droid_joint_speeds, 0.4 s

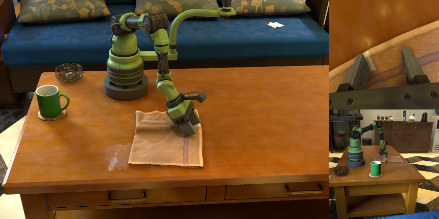R joints -26 64 106 116 32 7, 307 227 26, 20 52 -83, 93 -36 0, 56. Camera 1489 35 866, -84 7 -54, 7 100 1

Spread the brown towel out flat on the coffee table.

[-0.34, 0.01, -0.08, 0.30, -0.13, 0.07, 0.40]
